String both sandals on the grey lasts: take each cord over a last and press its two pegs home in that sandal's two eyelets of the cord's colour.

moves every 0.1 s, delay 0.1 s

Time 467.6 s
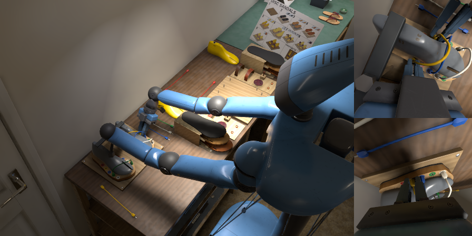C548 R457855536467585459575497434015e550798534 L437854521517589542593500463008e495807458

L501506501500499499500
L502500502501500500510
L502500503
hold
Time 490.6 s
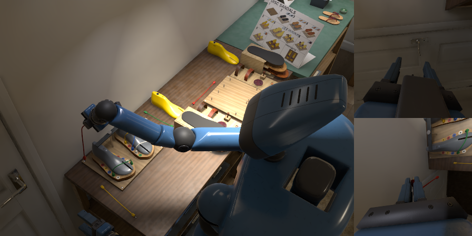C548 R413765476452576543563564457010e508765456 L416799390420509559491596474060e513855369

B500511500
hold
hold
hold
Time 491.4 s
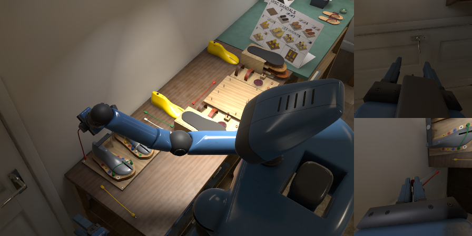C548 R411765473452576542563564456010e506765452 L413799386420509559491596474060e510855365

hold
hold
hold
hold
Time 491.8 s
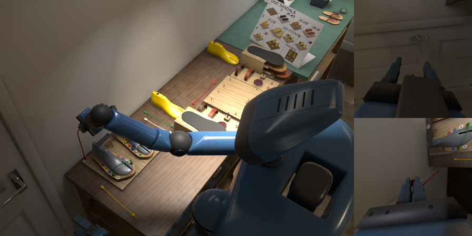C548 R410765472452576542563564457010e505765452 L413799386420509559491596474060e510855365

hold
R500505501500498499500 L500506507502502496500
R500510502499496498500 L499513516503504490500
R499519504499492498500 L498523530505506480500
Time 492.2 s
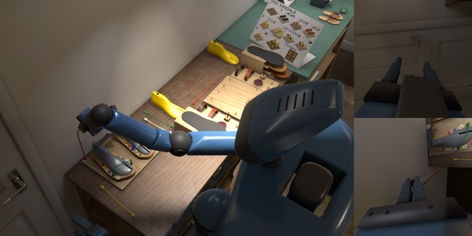C548 R410766472452577542564564457010e505765452 L413800387420510560493597475060e510855365

R498527505499489497500 L497532542507508472500
R498532506498487496500 L497538549508508466500
R498533506498486497500 L497541552506506462500
R499534506499485498500 L498542553503503461500
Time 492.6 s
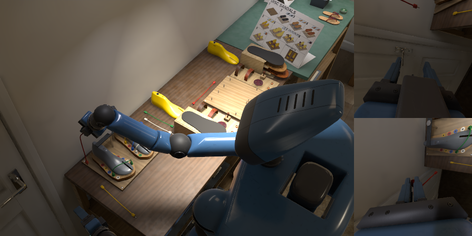C548 R410776474449580533573560467010e506775456 L411812404436532570529594484060e503853368

R500534506499484499500 L499541553501500461500
R500534506499484500500 L500541553498496461500
R500534506499484501500 L500541553495493461500
R500534506500485502500 L500540553491490463500
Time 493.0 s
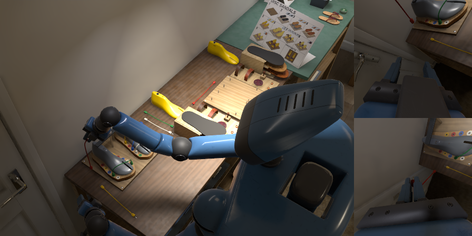C548 R409791477445581519580558484010e508789462 L410831428464560571577562487060e491848377

R500533506500485504500 L501539551489487465500
R500529505500487504500 L502534544488486472500
R501523504500490504500 L502527535489487479500
R501515502500494503500 L502517522492491487500
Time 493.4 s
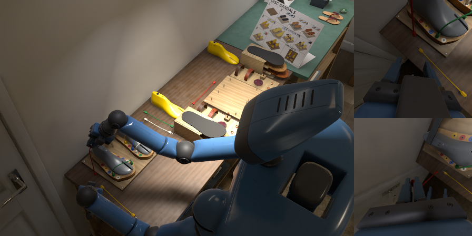C548 R409804479439579507579561500010e513802468 L410846448488580558598518495060e481839391

R501510501500497501500 L501510512495494494500
R501504499500498501500 L500505505498497497500
R500502499 L500503502499499499500
R500501500
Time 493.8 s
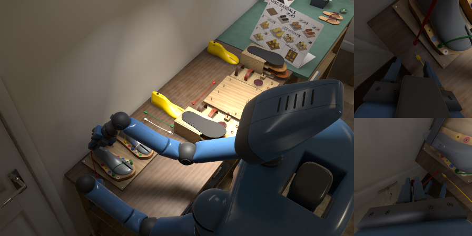C548 R409809480436577501577564507010e515806469 L411853457497588548600500507060e478835397

L500501501500500500500
hold
hold
hold
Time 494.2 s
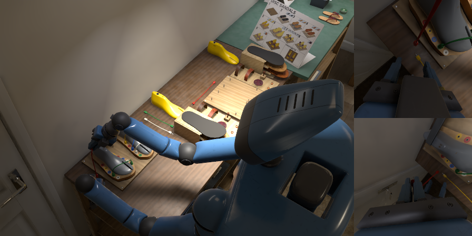C548 R409810480436576501576564507010e515806469 L411853457497588548600500507060e478835398

R500501500
hold
L501501501500498500480
L501502512501485499500
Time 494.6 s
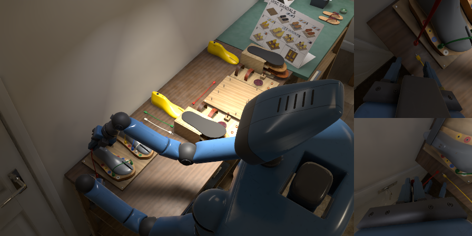C548 R409810480436577501576564507010e515806470 L411853457497588548600500507060e478835398

L502502525502471499468
L501501527502472499500
L499501522501481500500
L497501514501491500500
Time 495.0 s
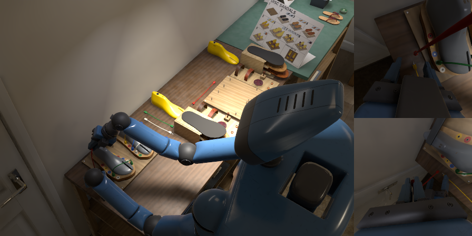C548 R409810480436577501576564507010e515806469 L411853466483587546592498538060e483837401

L498501506
L499501500500500500500
hold
hold
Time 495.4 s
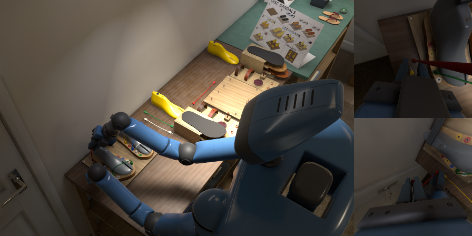C548 R409810480436577501576564507010e515806470 L410853469479587545589498546028e483837403

hold
hold
hold
L500502501
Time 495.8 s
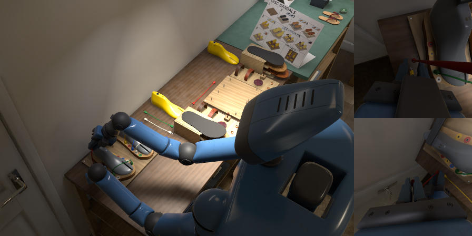C548 R409810480436576501576564507010e515806470 L410853469479587545589498545028e483837403

L501502502500500500472
L501501502
L500501501
hold
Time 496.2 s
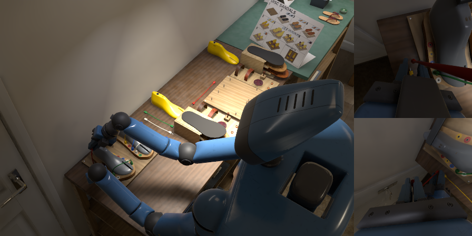C548 R409810480436576501576564507010e515806470 L410854470479587545589498545028e483837403

hold
hold
hold
hold
R506505504496502497500 L500498501499506499500
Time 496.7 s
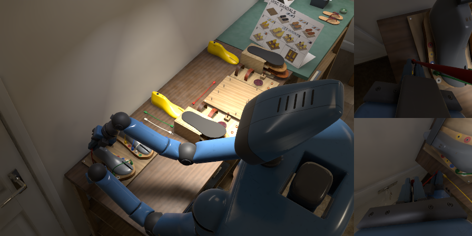C548 R409810480436577501576564507010e515806470 L410854470479587545589498545011e483836403

R512512510490504493500 L499494503499513499500
R521522520482508488500 L498487506499524498500
R530530527476512484500 L497482509499534498500
R535537532472516481500 L497481512501540499500
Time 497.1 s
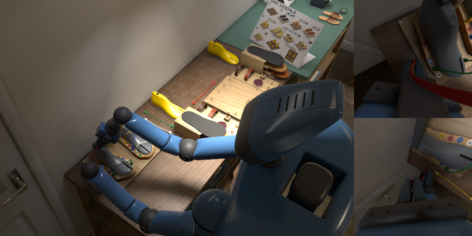C548 R416816486446584491584553488010e516806474 L410849472494588547598496520011e478832405

R536542533471518480500 L499484515504541500500
R532547532473518483500 L501491519506536501500
R526550528476518486500 L503500521506529502500
R515547518483515490500 L506511521504519503500
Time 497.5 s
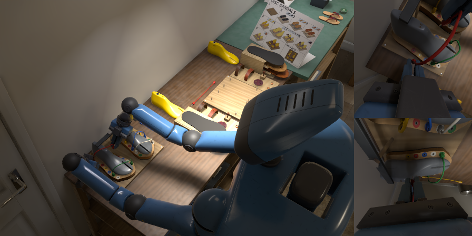C548 R430835500464587467585516450010e521808488 L409844479522585548593497463011e465814410

R504539508491510495500 L507518520502510503500
R498525500 L505518513
R496513495500501500500 L503512506
R497506495 L502507503500500500500
